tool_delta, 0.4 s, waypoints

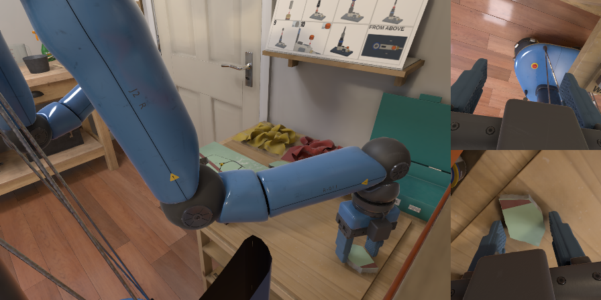R 254 480 392, 0 100 0, -98 0 -19, 57. L -321 406 850, 0 100 0, 78 0 -63, 94. Base. Camera 1318, -2 50 86, 100 4 0

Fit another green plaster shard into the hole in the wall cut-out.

R500499501500500500481 L500501500
